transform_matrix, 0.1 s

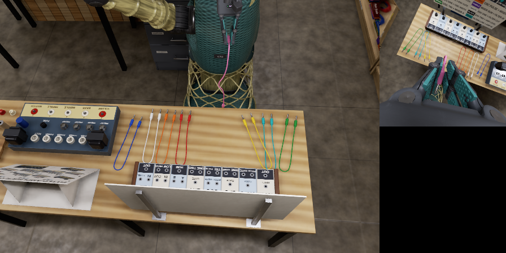R 441 34 1336, 44 4 -90, 10 -100 0, 12. Base. Camera 1233 19 2160, -46 -10 -88, -8 99 -7
matrix: 0.895 0.095 0.436 0.441 0.087 -0.995 0.039 0.034 0.438 0.003 -0.899 1.336; gripper: 0.012
base: 0.000 0.000 0.000

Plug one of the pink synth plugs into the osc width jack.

gripper: 0.000
